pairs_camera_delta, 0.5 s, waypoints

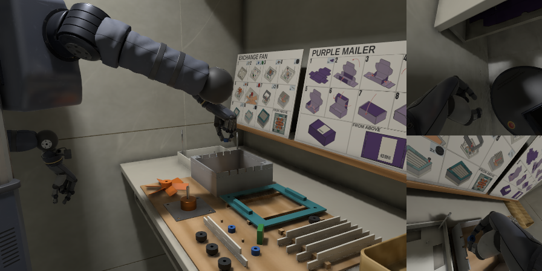R 82 8 1133, 3 98 22, 94 5 -34, 4, tips 15 34 124, 16 61 125, 7 45 63, -10 42 56, -22 41 51. L -505 229 1115, -23 97 -11, -49 -21 -85, 10, tips 15 -29 125, 15 -64 125, 6 -44 74, -10 -40 66, -22 -39 60. Base. Camera 1189, -3 -98 -22

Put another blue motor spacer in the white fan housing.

R: position x=+1 y=+22 z=+95 rotation rx=-0.2 ry=-13.5 rz=-3.5 grip=-4 thumb thumb_x=+1 thumb_y=+10 thumb_z=-3 index index_x=+2 index_y=-10 index_z=-3 middle middle_x=+0 middle_y=+0 middle_z=+0 ring ring_x=-1 ring_y=+0 ring_z=+0 little little_x=+0 little_y=+0 little_z=+0 | L: position x=+0 y=+0 z=+0 grip=-1 thumb thumb_x=+0 thumb_y=+0 thumb_z=+0 index index_x=-1 index_y=-1 index_z=+0 middle middle_x=+0 middle_y=+0 middle_z=-1 ring ring_x=+0 ring_y=+0 ring_z=+0 little little_x=+0 little_y=+0 little_z=+0 | base forward=+0 left=+0 turn_left=+0.0
